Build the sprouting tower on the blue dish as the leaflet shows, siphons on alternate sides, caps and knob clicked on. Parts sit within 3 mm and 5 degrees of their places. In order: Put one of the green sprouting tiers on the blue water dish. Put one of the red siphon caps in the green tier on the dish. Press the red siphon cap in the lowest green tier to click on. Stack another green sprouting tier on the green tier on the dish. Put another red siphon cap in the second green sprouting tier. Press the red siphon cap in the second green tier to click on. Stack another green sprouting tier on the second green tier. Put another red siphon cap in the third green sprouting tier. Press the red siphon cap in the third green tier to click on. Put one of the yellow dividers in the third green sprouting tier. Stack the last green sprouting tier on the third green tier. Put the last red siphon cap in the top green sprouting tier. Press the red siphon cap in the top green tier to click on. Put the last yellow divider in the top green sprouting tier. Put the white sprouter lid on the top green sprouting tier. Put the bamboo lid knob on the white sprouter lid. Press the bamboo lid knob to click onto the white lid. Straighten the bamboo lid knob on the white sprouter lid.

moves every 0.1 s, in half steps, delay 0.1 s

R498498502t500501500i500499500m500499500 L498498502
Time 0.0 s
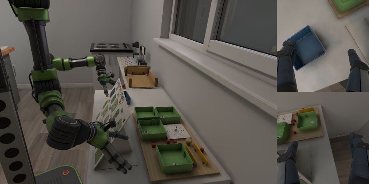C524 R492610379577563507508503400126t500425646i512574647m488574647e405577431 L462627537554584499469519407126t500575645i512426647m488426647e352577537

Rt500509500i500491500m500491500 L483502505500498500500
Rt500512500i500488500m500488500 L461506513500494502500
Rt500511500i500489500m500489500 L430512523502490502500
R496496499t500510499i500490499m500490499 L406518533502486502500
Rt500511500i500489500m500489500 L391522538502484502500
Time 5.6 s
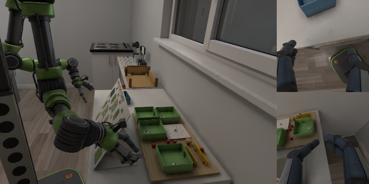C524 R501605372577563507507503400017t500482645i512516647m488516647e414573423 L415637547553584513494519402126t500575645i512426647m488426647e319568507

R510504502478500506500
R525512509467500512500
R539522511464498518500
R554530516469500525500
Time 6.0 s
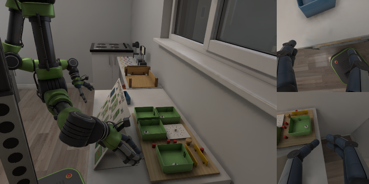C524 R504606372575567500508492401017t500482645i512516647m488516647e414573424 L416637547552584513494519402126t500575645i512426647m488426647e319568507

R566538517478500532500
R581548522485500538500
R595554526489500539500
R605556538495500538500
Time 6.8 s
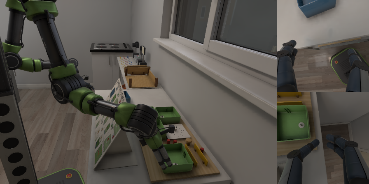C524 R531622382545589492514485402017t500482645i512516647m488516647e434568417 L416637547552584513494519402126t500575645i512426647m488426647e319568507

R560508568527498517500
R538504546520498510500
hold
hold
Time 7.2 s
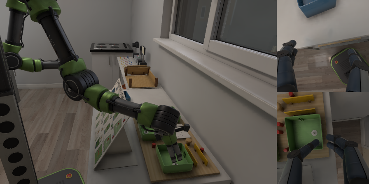C524 R541624392535593505516499401017t500482645i512516647m488516647e447562413 L416637547552584513494519402126t500575645i512426647m488426647e319568507

hold
hold
hold
R508522501
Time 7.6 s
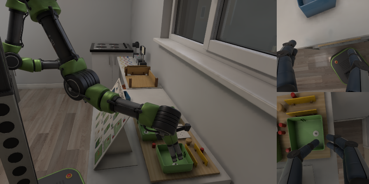C524 R541624393535593506516500401017t500482645i512516647m488516647e448562413 L415637547552584513494519402126t500575645i512426647m488426647e319568507

R518546503
R524566504
R526572505t500504500i500495500m500495500
R524566504
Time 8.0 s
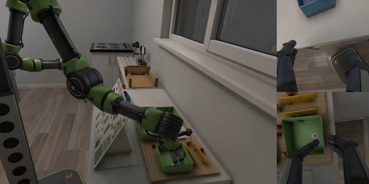C524 R544631393535593506516500401016t500482645i512516647m488516647e451560412 L416637547552584513494519402126t500575645i512426647m488426647e319568507

R520556504498498500500t500505500i500495500m500495500
R509534504t500505500i500494500m500494500
R504516503t500505500i500495500m500495500
R498504502500500500500t500505500i500494500m500494500
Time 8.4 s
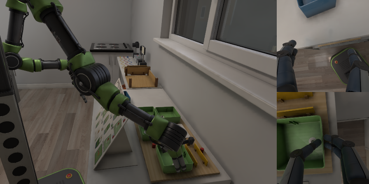C524 R547640394535593506517500401004t500488645i512510647m488510647e459554409 L416637547552584513494519402126t500575645i512426647m488426647e319568507

Rt500505500i500495500m500495500
Rt500504498i500495498m500496498
Rt500514492i500488493m500488493
Rt500523485i500481489m500481489
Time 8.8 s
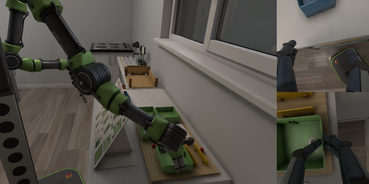C524 R547640394535593506516500401000t500491646i512507647m488507647e460553409 L415637547552584513494519402126t500575645i512426647m488426647e319568507

Rt500525484i500479489m500479489
R498482500i500480489m500480489
R498456502500500502500
R498422510501500506500
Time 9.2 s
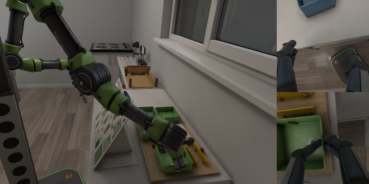C524 R547640394535593506516500401000t500492644i512506646m488506646e459554409 L416637547552584513494519402126t500575645i512426647m488426647e319568507

R497392526504498513500
R494380552505496517500
R491386582506494520500
R485408609505494515500
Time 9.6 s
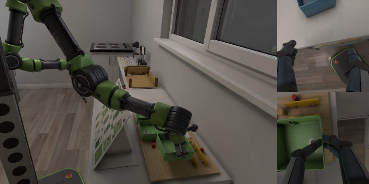C524 R547624398529595507517502402000t500492644i512506646m488506646e456557412 L415637547552584513494519402126t500575645i512426647m488426647e319568507

R480430628506496509500
R471452641505496507500
R467466644507496507500
R464476648506496509500
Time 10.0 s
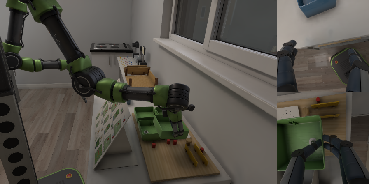C524 R544613418523597510519505402000t500492644i512506646m488506646e453561420 L416637547552584513494519402126t500575645i512426647m488426647e319568507

R462482647506496511500
R460488647506496513500
R456492646504496511500
R454496646504496509500
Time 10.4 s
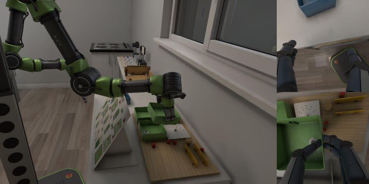C524 R538611442517598513521509403000t500492644i512506646m488506646e448564428 L416637547552584513494519402126t500575645i512426647m488426647e319568507

R450498645
R447498643
R443500642502496500500
R439502641502496498500
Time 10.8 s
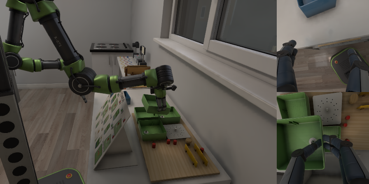C524 R531611465513598514522510403000t500492644i512506646m488506646e442567436 L416637547552584513494519402126t500575645i512426647m488426647e319568507

R437504641503496496500
R435506638
R433506638503498494500
R430508635503496494500
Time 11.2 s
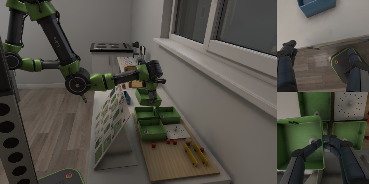C524 R522612487514598514524510403000t500492644i512506646m488506646e435569441 L415637547552584513494519402126t500575645i512426647m488426647e319568507

R426508633503496493500
R422510632503496493500
R419510629501498492500
R415512626501498492500
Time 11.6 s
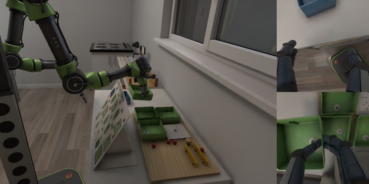C524 R510614509518597515526510404000t500492644i512506646m488506646e429571445 L415637547552584513494519402126t500575645i512426647m488426647e319568507

R411514624502498490500
R406516619502496488500
R401520616500496488500
R396524609501496486500
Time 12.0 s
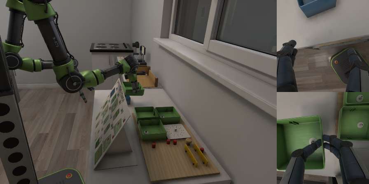C524 R497616529523596515528508404000t500492644i512506646m488506646e423572448 L415637547552584513494519402126t500575645i512426647m488426647e319568507

R392528600501496486500
R399528583501496486500
R413524563500496488500
R438518539
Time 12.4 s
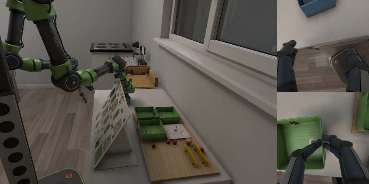C524 R481621544530594514530505405000t500492644i512506646m488506646e419572450 L415637547552584513494519402126t500575645i512426647m488426647e319568507

R464510520
R484504507502500498500
hold
hold
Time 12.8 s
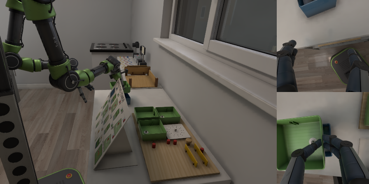C524 R475623548532593514531504405000t500492644i512506646m488506646e416572450 L415637547552584513494519402126t500575645i512426647m488426647e319568507

hold
hold
hold
R501496496
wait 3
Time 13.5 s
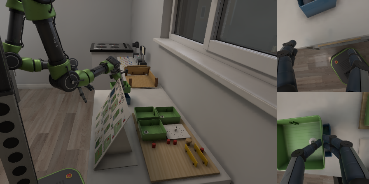C524 R475623548533593515531504405000t500492644i512506646m488506646e416572450 L415637547552584513494519402126t500575645i512426647m488426647e319568507

R498498498
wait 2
R499502484
R502508470502500500500
R502520460
R501528462
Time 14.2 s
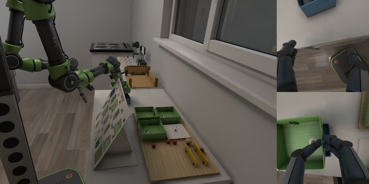C524 R475623546533593515531504405000t500492644i512506646m488506646e416573448 L415637547552584513494519402126t500575645i512426647m488426647e319568507

R499534471502500502500
R501530484
R499528494
R498522498
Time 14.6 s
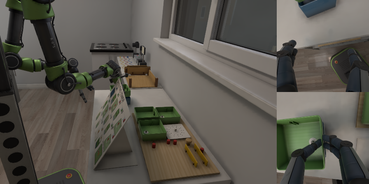C524 R476628541532594515531505405000t500492644i512506646m488506646e414573445 L415637547552584513494519402126t500575645i512426647m488426647e319568507

hold
R498506498
hold
hold
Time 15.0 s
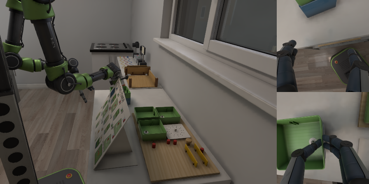C524 R476631541532594515531505405000t500492644i512506646m488506646e414573445 L415637547552584513494519402126t500575645i512426647m488426647e319568507

hold
Rt500518491i500485493m500484492
Rt500506497i500495498m500494498
Rt500499500i500501500m500501500
Rt500498500i500502500m500502500
Rt500498500i500503500m500503500
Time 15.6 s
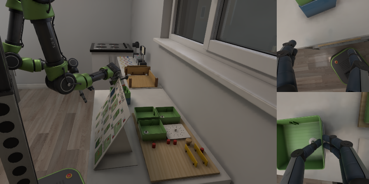C524 R476631541532594516531505405000t500490645i512507646m488507646e414573445 L415637547552584513494519402126t500575645i512426647m488426647e319568507

Rt500497500i500504500m500504500
Rt500491500i500509500m500509500
hold
Rt500495500i500506500
Rt500499501
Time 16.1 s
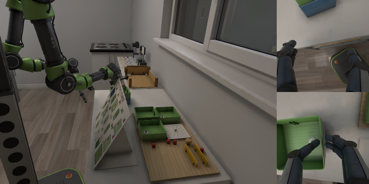C524 R476632541531594516531505405015t500483645i512515646m488515646e414573445 L415637547552584513494519402126t500575645i512426647m488426647e319568507

R498496500t500500501
R498474500i500501500m500501500
R498452500498498498500
R502438498497492493500
